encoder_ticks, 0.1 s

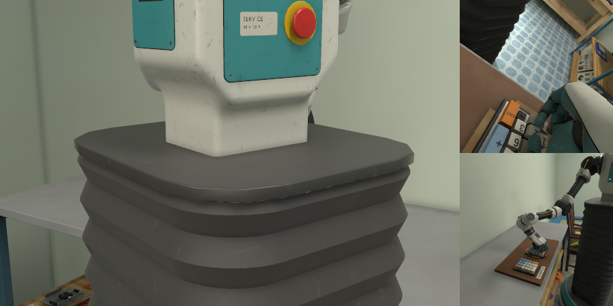R joints 30 15 62 47 -107 -109, 444 -269 50, 0 0 -100, -32 95 0, 4, tips 17 32 107, 18 59 108, 6 43 72, -10 40 64, -22 40 58. Torso joints 447. Base. Camera -595 426 485, 78 -58 -22, -60 -80 -1
2386,2218,2757,2588,827,805,4,17,32,107,18,59,108,6,43,72,-10,40,64,-22,40,58,447,0,0,2048

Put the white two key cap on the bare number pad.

2389,2216,2742,2583,835,796,3,17,32,106,18,58,107,6,43,72,-10,41,65,-21,40,58,447,0,0,2048
